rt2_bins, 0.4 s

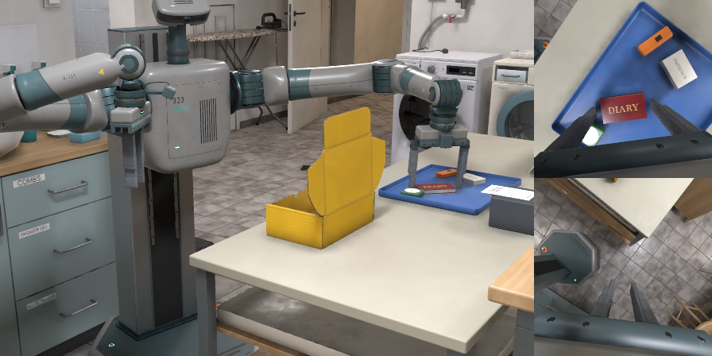R 411 -367 143, 0 0 -100, 64 -77 0, 35. L 638 437 22, -10 6 -99, 55 84 0, 123. Base. Camera 1721 -1120 570, -73 63 -28, 66 75 0

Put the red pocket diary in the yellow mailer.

0 128 128 128 128 128 128 186 128 128 127 128 128 128 10 128 128 128
